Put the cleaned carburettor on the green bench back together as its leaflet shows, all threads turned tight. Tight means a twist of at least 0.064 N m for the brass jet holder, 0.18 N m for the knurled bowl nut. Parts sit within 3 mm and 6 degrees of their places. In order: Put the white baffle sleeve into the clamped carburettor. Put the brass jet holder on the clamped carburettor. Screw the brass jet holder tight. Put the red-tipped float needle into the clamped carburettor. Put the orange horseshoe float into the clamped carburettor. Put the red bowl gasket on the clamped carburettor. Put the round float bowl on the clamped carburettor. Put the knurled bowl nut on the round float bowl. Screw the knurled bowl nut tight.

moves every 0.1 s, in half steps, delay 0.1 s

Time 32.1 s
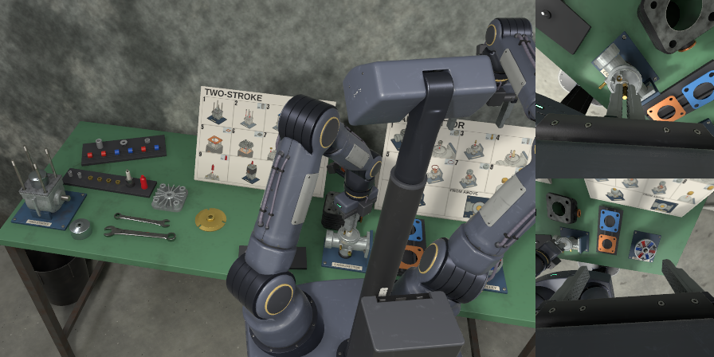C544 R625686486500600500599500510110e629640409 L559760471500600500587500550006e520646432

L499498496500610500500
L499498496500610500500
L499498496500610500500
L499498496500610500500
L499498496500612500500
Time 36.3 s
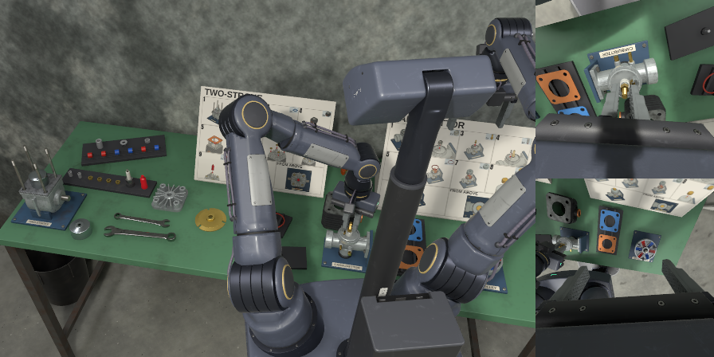C544 R625686486500600500599500510110e629640409 L559760471500600500406500535015e491664459

L500498498502388500500
L498500498502388500500
L498498498500386500500
L498498498500388500500
L498498500500388500500
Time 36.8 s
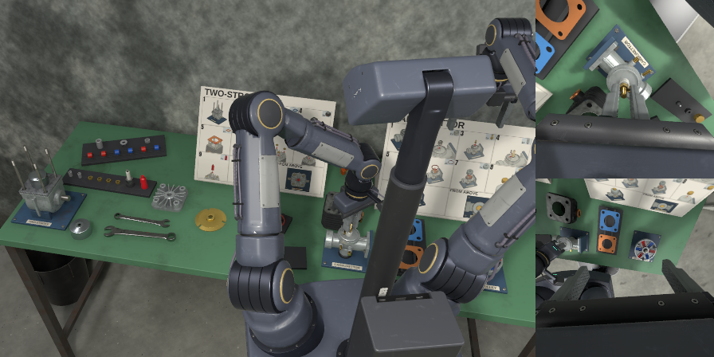C544 R625686486500600500599500510110e629640409 L559760471500600500422500437015e497657453

L498500498500390498500
L498498498500390500500
L498498498500388500500
L500498498500390500500
L498498498500390500500
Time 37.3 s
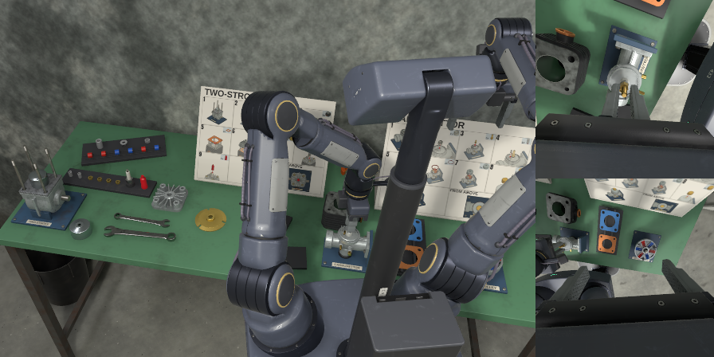C544 R625686486500600500599500510110e629640409 L559760471500600500515500401015e504651446

L498498500500388500500
L498500498500386500500
L498500498500390500500
L498498498502388500500
L498498498500386500500
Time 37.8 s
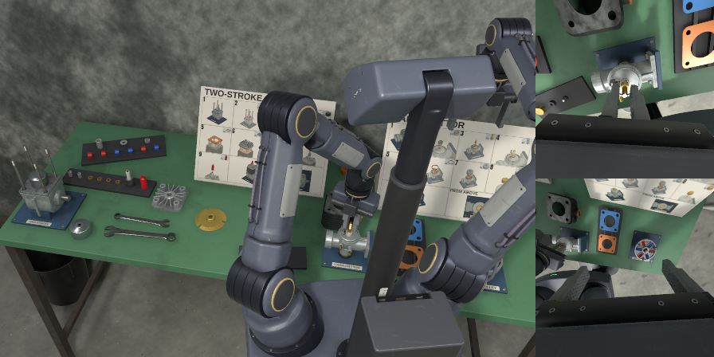C544 R625686486500600500599500510110e629640409 L559760471500600500593500462015e512648439

L498498498500388500500
L498500500500388500500
L498500498502388500500e528496476
L498498498502390498500
L498498498500390498500
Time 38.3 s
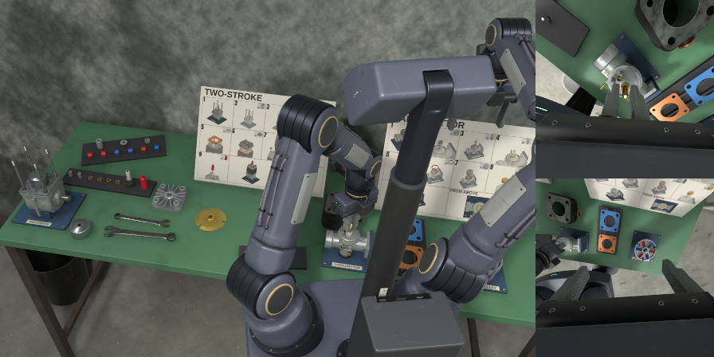C544 R625686486500600500599500510110e629640409 L559760471500600500578500562015e521646431

L498498498500388500500
L498500498500390500500
L498500498500390500500
L498498498500390500500
L498498498500388500500
